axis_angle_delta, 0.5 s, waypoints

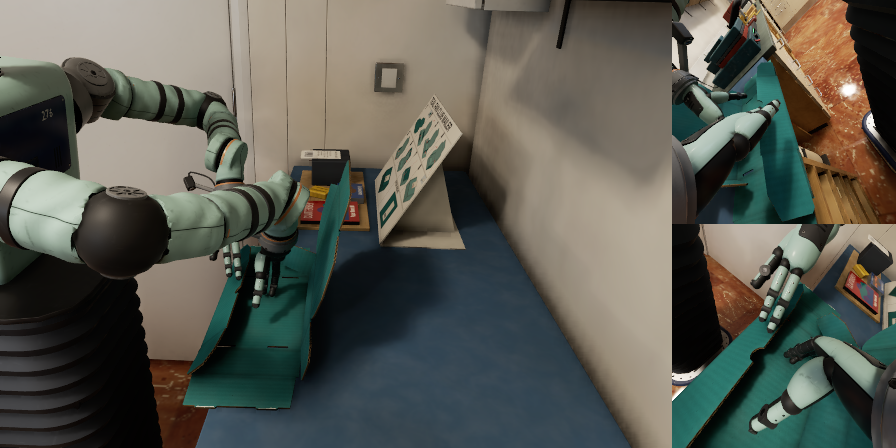R 443 -20 894, -18 -34 -92, 2 94 -35, 81, tips 13 -10 103, 18 88 105, 2 89 105. L 359 113 893, -3 9 -100, -31 95 10, 26, tips 47 -87 63, 22 -120 82, 6 -130 84. Base. Camera 578 -764 1382, -1 91 -42, 100 2 2

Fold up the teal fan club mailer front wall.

right position: -1.9 -0.2 -1.1; rotation: -0.45 0.00 -0.90 16.5; thumb: 0.0 0.0 0.0; index: 0.0 0.1 0.0; middle: 1.0 0.7 0.0
left position: 0.3 0.2 -0.1; rotation: 0.36 0.24 0.90 1.4; gripper: 2.4; thumb: 0.0 0.0 0.0; index: 0.0 0.0 0.0; middle: -1.6 0.3 0.2
base: 0.0 0.0 0.0
